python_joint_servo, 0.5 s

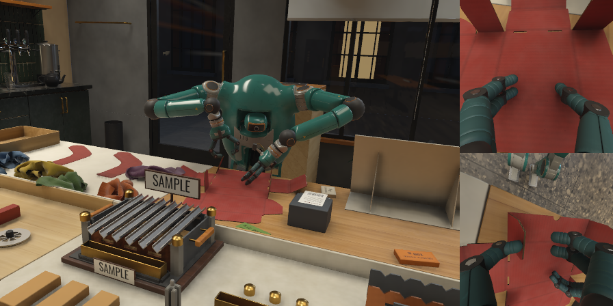R joints 82 62 -52 129 90 -82 -21, 366 -83 76, -8 30 -95, -23 92 31, 40, tips 0 -29 129, 12 28 130, -12 28 130. L joints 101 64 -93 112 97 -27 62, 476 26 22, 10 -65 -75, -100 -4 -9, 60, tips 0 39 146, 12 -37 146, -12 -38 146. Torso joints 401. Base. Camera 1936 220 530, -95 -18 -26, -19 98 4
right.servo_j([1.432, 1.078, -0.915, 2.256, 1.575, -1.430, -0.362])
right.gripper.move(0.040)
right.move_thumb(0.000, -0.029, 0.129)
right.move_index(0.012, 0.028, 0.130)
right.move_middle(-0.012, 0.028, 0.130)
left.servo_j([1.763, 1.116, -1.630, 1.950, 1.695, -0.464, 1.074])
left.gripper.move(0.060)
left.move_thumb(0.000, 0.039, 0.146)
left.move_index(0.012, -0.037, 0.146)
left.move_middle(-0.012, -0.038, 0.146)
torso.move(0.401)
base.move(0.000, 0.000, 0.000)

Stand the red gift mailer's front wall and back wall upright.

right.servo_j([1.439, 1.133, -0.885, 2.292, 1.558, -1.435, -0.178])
left.servo_j([1.762, 1.112, -1.642, 1.951, 1.665, -0.457, 1.094])
left.gripper.move(0.063)
left.move_thumb(0.000, 0.042, 0.146)
left.move_index(0.012, -0.038, 0.146)
left.move_middle(-0.012, -0.038, 0.147)
